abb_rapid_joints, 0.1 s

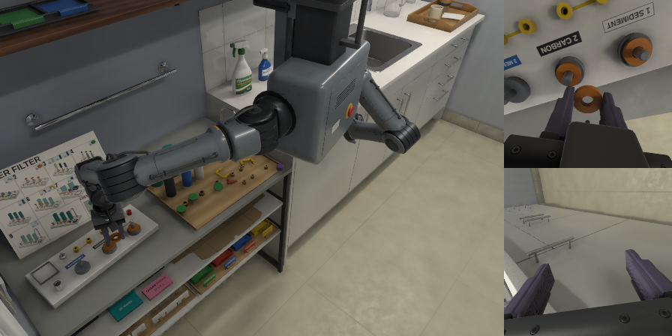R joints -56 -3 30 120 34 -49 -47, 19 -593 66, -4 -71 -70, -2 70 -71, 94. L joints 83 62 -113 84 -60 0 76, 460 466 96, 0 0 -100, -59 -81 0, 36. Torso joints 496. Base. Camera -387 925 1118, 41 -64 -65, -84 -54 0
T_ROB_R: MoveAbsJ [-56.2,-3.5,29.7,120.2,33.9,-49.1,-47.0], vmax, fine, tool0;
T_ROB_R: g_MoveTo 94.0;
T_ROB_L: MoveAbsJ [82.9,62.1,-113.3,84.0,-60.1,-0.4,76.4], vmax, fine, tool0;
T_ROB_L: g_MoveTo 36.2;
Set_torso [495.9];
Set_base [0.0,0.0,0.0];

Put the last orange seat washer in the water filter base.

T_ROB_R: MoveAbsJ [-56.1,-3.4,29.7,120.0,33.9,-49.0,-47.0], vmax, fine, tool0;
T_ROB_L: MoveAbsJ [82.8,61.2,-113.7,73.5,-60.1,4.8,72.2], vmax, fine, tool0;
T_ROB_L: g_MoveTo 31.6;
Set_base [0.1,0.0,0.0];
